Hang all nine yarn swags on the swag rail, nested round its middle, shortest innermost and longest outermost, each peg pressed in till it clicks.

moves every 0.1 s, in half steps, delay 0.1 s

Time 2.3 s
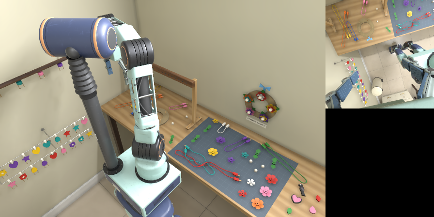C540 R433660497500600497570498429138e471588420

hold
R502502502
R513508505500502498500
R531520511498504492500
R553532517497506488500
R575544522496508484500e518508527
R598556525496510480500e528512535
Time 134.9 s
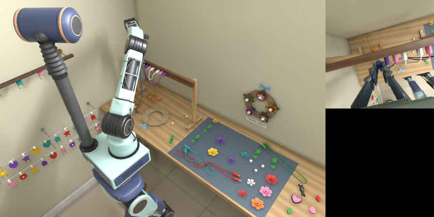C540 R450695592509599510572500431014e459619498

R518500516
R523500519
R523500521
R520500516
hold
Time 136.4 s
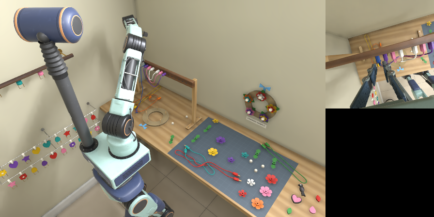C540 R445689587509599510572500431022e457614494

R431538440502500498500
R435572449503500497500
R444592463503500497500
R460606478503500495500
R478610493503500495500
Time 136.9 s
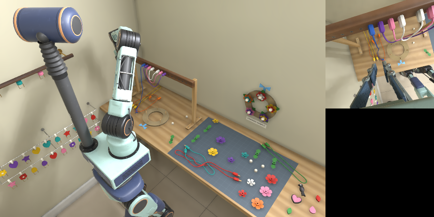C540 R430708575514598514572500431022e453608489

R491616504503500497500e497534540
R498616511505500497500e498542544
R501616514505500497500e492548547
R503612514505500497500
R505594513
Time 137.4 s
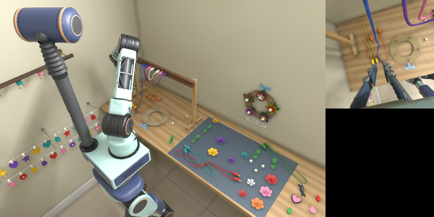C540 R429739577517597517572500431022e450620501

R507574513
R509562512502500500500
R509558512
R507548511502500500500
R508536508
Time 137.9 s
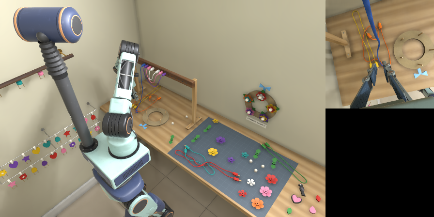C540 R431757580518597518572500431022e448630509

R503518505
hold
hold
hold
R506518509e508518508
R512536516
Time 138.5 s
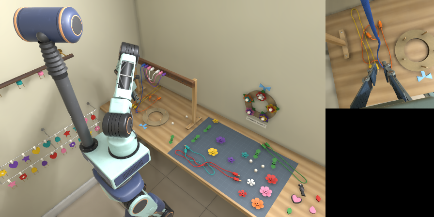C540 R432759581518597519572500431022e448633510

R515550519
R513548520
R512544516
R511536512
R507522505
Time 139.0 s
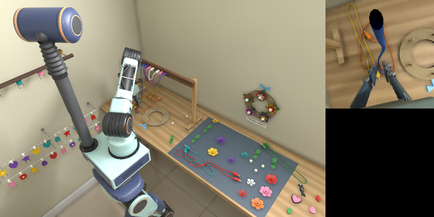C540 R435771586518597518572500431022e449643515

R505510503
hold
hold
R500500500500500500478
hold
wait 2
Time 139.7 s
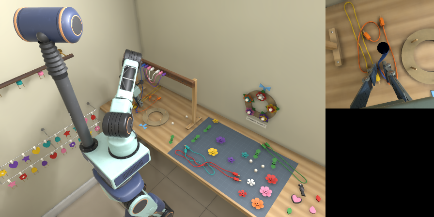C540 R436773587518597519572500431022e449644515

hold
hold
hold
hold
hold
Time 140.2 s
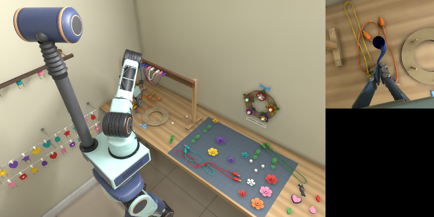C540 R436773587518597519572500431002e449644515

hold
hold
R500488500
R502476502
R502462502
R504454501
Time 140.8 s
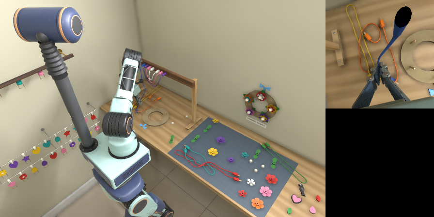C540 R436769587518597519572500431002e449641514

R502446500
R499442496e512466481
R498442492
R498444492
R496448491
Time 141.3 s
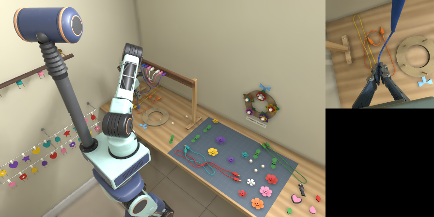C540 R436754586518597519572500431002e452631509

R494454491
R496468493
R497484495
R498494498
hold
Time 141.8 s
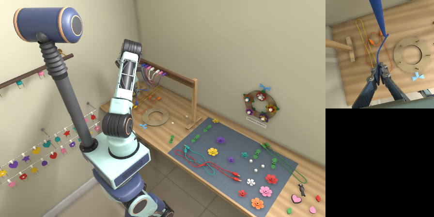C540 R435746584518597519572500431002e451626506

hold
hold
hold
hold
hold
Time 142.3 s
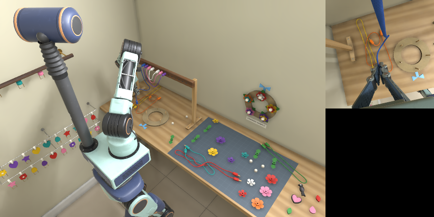C540 R435746584518597519572500431002e451626506

hold
hold
hold
hold
hold
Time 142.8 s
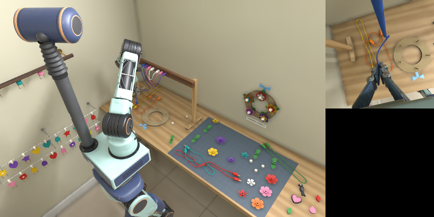C540 R435746584518597519572500431002e451626506

hold
hold
hold
R479502488
R455502475
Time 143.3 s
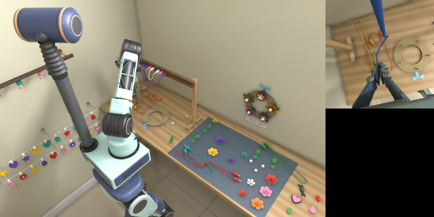C540 R434746583517597519572500431002e451626506

R434502464
R423504458e462486496
R423510458e463492500
R430522463e462502505
R452536476
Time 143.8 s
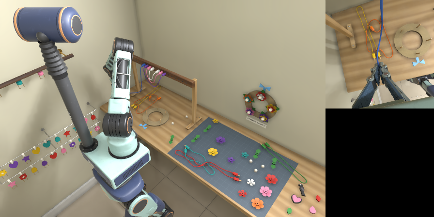C540 R415749573518596519572500431002e440623505

R475546487
R500546498
R519540502
R530534505
R536530506
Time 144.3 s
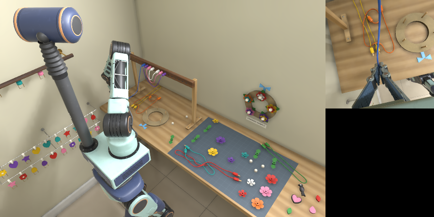C540 R415760572518597519572500431002e438629509

R539526508
R541524507
R545522506
R544520504
R534514505
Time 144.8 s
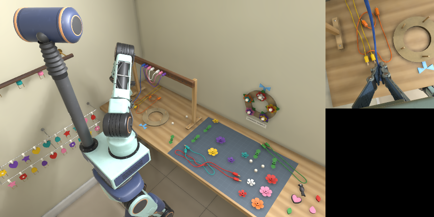C540 R426767573517597519572500431002e443632510

R526510504500500500518
R515506503
hold
hold
hold
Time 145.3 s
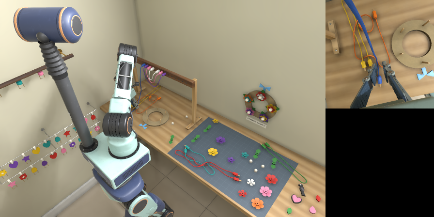C540 R430768574517597519572500431021e445633511

hold
hold
hold
hold
hold
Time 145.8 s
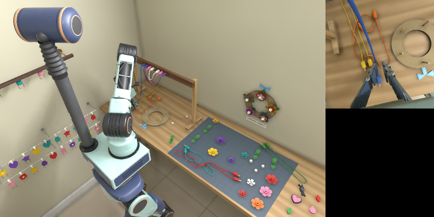C540 R430768574517597519572500431021e445633511

hold
hold
hold
hold
hold
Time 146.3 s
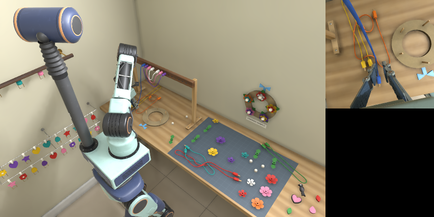C540 R430768574517597519572500431021e445633511

hold
hold
R485490487500492500500e501488494
R468480475500482500500e499476488
R463478474498460500500
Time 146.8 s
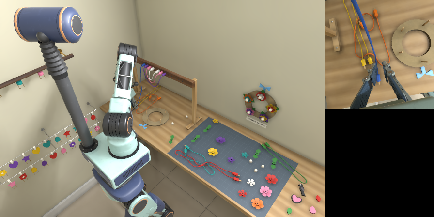C540 R426766571516597520577500436021e445630509

R466484477495438503500
R476490483495426503500
R481492488494424501500
R486496491494424499500
R488500494492424500500e569528497
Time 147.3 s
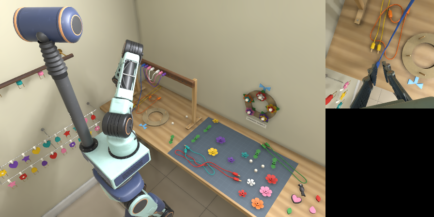C540 R420763567501598520600499496021e456629506

R491500496492424500500e569536499
R493500495494424499500e560540501
R491502496495424497500
R493504495495424497500
R493504497495422495500
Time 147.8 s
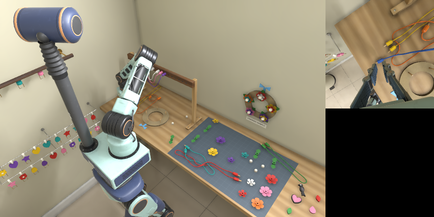C540 R417763565492599511579500561021e470639507

R493504497495422495500
R494506499497422495500e519544510
R496508499499422494500
R498510500499424494500
R498510502498424492500
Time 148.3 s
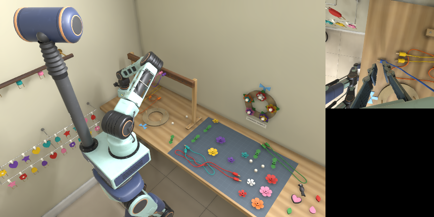C540 R416765565492600502519500598021e474649510

R500512502500424492500
R500512502503424493500e496524509
R500512502503424493500e498526509
R501514504503426493500e497522507
R499512504503436495500
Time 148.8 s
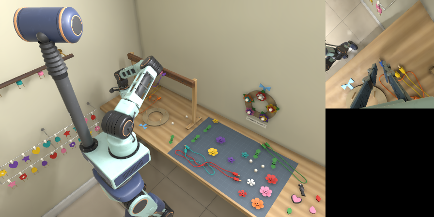C540 R416768566498600499450500587021e472656512

R501508504503454497500
R500504502502474498500
hold
hold
hold
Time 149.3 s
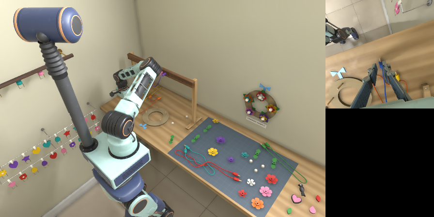C540 R416769567500600500432500574021e472657513

R509508510500506500500
R515518521500510500500
R512522518
R504518507
R500518500
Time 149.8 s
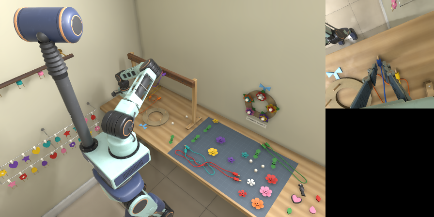C540 R418773570500600500436500577021e471660514

R500520498
R500522500
R500518502
R500512500
R500508500500500500490
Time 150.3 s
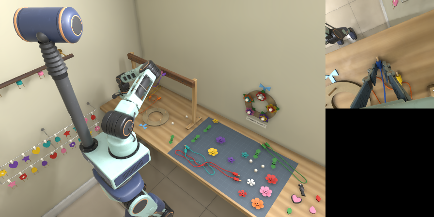C540 R418777570500600500436500576021e470662515

R500508500500500500480
hold
hold
hold
hold
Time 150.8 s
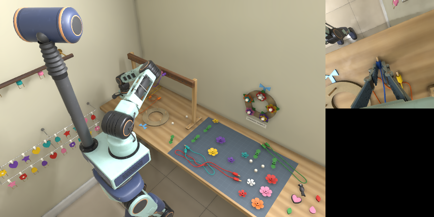C540 R418777569500600500435500576014e470663515

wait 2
R500490502
R502470502500502502500e511486493
R505448503500510502500e516474488
R507438505500522500500e509464488
R512440509500544500500e502462491
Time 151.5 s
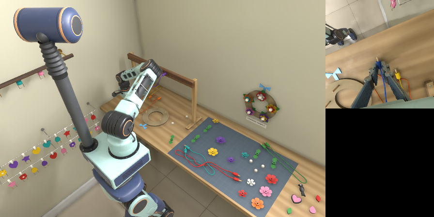C540 R419770570499600500440499580014e472657512

R515448513498564500500e502464489
R520456514498576500500e498468492
R521464510498576500500e498468490
R525462502500576500500e503462485
R534454494500578500500e509454477
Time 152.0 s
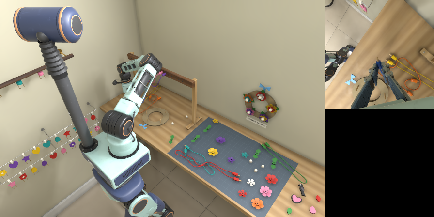C540 R424757573500600500498500600014e473647509

R542448486498578500500e516448470
R551442480498578500500e520444463
R555438473498576500500e522438454
R558432466498576500500e521434448
R563428463498578500500e519430440
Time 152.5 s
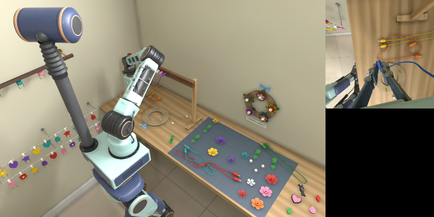C540 R437742568500600501564500576014e478631498

R567424460498578500500e514430433
R570424457498578500500e508432428
R568424456498576500500e502436430
R568424458498576500500
R570422457498578500500
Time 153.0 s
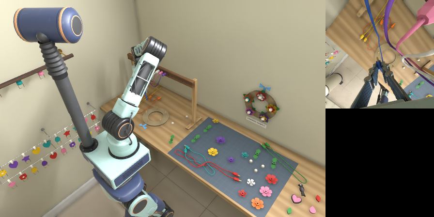C540 R455721557500600501599500513014e480612478

R571424459498576500500
R573424461498574500500
R570432466498568500500
R566440475498562500500e488478464
R560456494498546500500e501494485
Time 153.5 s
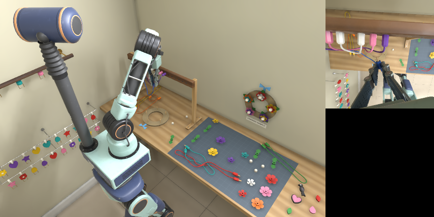C540 R474701547499600501585501447014e475600463

R554470512498532498500e509506504
R544486523500516498500
R530498524
R516500515
hold
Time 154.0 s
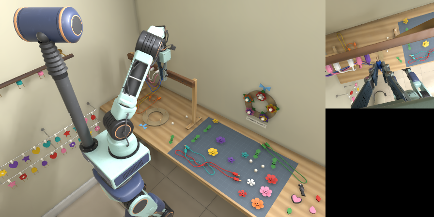C540 R486696550500600500572500431014e478603466

R500500500
hold
hold
hold
hold
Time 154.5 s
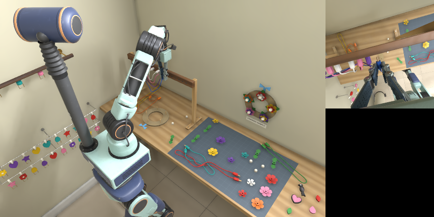C540 R486696551500600500573500431014e478603466

hold
hold
hold
hold
R505500505
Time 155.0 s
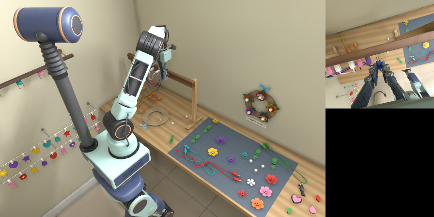C540 R486696551500600500573500431014e478603466

R510498510
R513498511
R511500512
R509500510
R510500510
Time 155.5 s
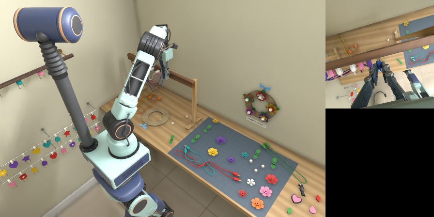C540 R488695553500600500573500431014e479605468

hold
R507500505
hold
hold
R512500508
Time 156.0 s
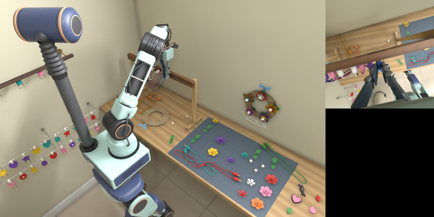C540 R489696554500600500573500431014e480606469

R518500516
R523500519
R525500521
R520500518
hold
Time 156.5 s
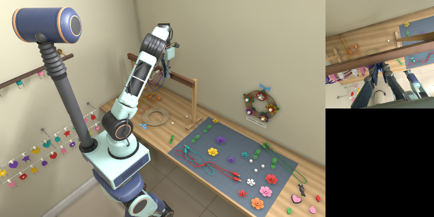C540 R490695556498600498573500431014e481609472

R520500516
hold
R518500514
R510500506
R502500498505502497510
R501500496503500497504
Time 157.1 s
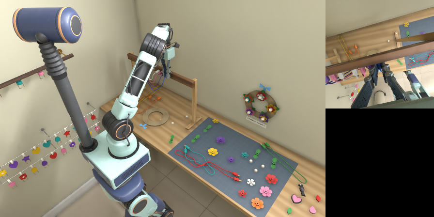C540 R490696556499600499572500431014e481607471

R501498496502500498500
R495484495
R489470488500500500515
R470464468500496500500
R455472447500490500500e470460447
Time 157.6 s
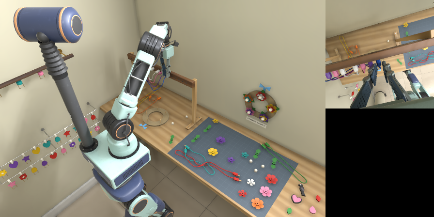C540 R488691552500600500573500432029e477603466

R466500422500478500500e472460432
R491536406500466500500e477466427
R519560403500456500500e489476435
R536570406498452500500e504488444
R545572408498452500500e514496452
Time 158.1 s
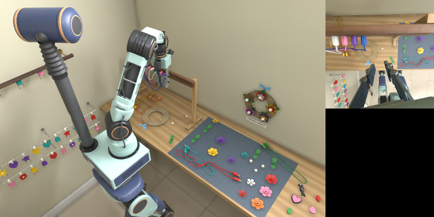C540 R487700528500600501591500459033e473595448

R545572410498452500500
R545570408500450500500
R545570410500450498500
R545568410498452498500
R545570410498452498500e541520454
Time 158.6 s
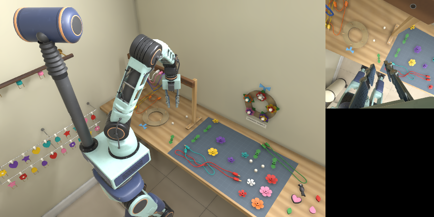C540 R500719504500600500600500504033e479596437

R545570410500452500500e544524451
R545570408500452498500e542526451
R543570408500452498500e540530452
R543570408498452498500e542534451
R545570410498452498500
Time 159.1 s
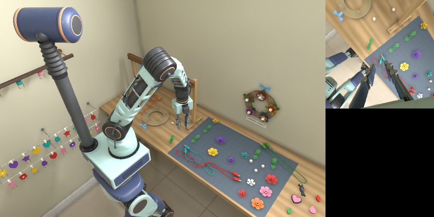C540 R512738479499600500588500547033e491604422

R544566414500454498500
R536556426500462498500
R526542445500472498500
R514522472498484498500
R506506488498494498500
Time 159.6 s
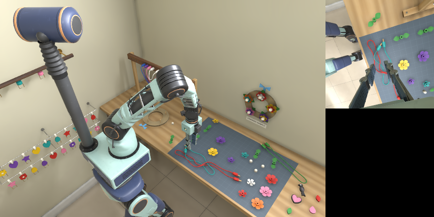C540 R520752463499600501569500572033e498613412

hold
hold
hold
R515492505504512501488
R530484507511526504500
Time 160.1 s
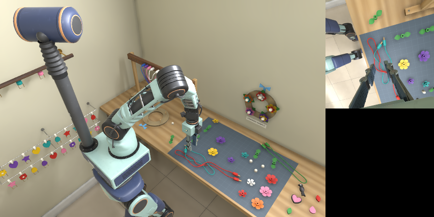C540 R521751463500600501571499570031e498613411

R545478508515538505500
R551476509518544506500
R545478510515540505500
R537482508513530503500e497512470
R519490504507516503500
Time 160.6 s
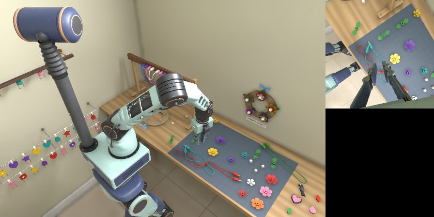C540 R533745465498599515591496542021e497615403

hold
hold
hold
hold
B495504500
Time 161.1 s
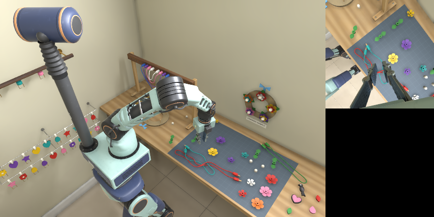C540 R533745465497599516592496540021e497616402

B488512500
B479520500
B473527500
B469530500
B468531500
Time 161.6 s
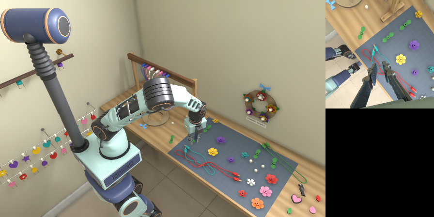C540 R517745465497599516592496540021e482616402

B470529501
B474525501
B481518500
B489510500
hold
